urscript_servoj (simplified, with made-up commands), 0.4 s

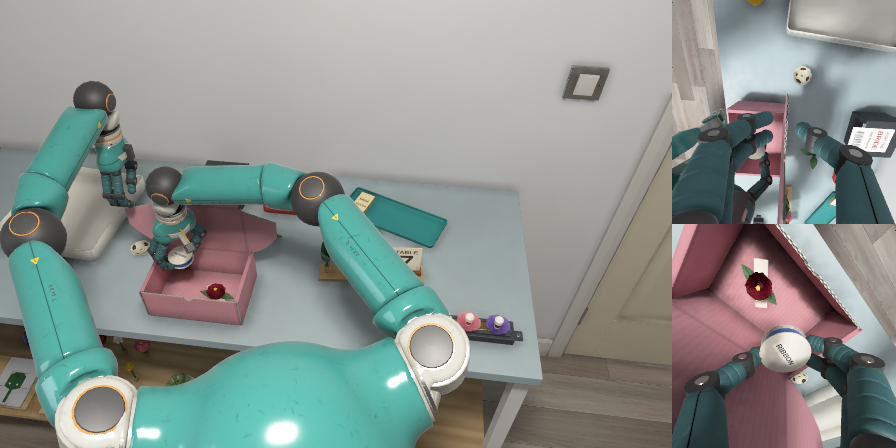R joints 126 13 -93 57 -76 73 133, 548 153 133, 17 7 -98, -44 90 -1, 43, tips 0 -30 145, 12 30 146, -12 31 146. L joints 118 49 -77 46 -82 102 4, 647 240 241, -1 0 -100, 94 -34 -1, 24, tips 0 21 146, 12 -20 147, -12 -20 147. Torso joints 426. Base. Camera -336 1 1068, 68 -15 -71, -22 -97 0
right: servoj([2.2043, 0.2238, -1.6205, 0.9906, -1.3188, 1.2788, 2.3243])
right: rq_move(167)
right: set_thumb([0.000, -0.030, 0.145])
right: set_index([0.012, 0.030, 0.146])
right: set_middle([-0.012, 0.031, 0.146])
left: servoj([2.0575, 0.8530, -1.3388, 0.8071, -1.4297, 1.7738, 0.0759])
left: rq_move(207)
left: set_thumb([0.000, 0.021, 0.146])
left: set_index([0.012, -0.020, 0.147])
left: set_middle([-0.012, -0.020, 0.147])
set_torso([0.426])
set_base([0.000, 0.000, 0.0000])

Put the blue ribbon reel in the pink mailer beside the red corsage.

right: servoj([2.1985, 0.2027, -1.6234, 0.9563, -1.3271, 1.2702, 2.3124])
right: rq_move(197)
right: set_thumb([0.000, -0.023, 0.143])
right: set_index([0.012, 0.026, 0.145])
right: set_middle([-0.012, 0.024, 0.145])
left: rq_move(206)
left: set_thumb([0.000, 0.022, 0.146])
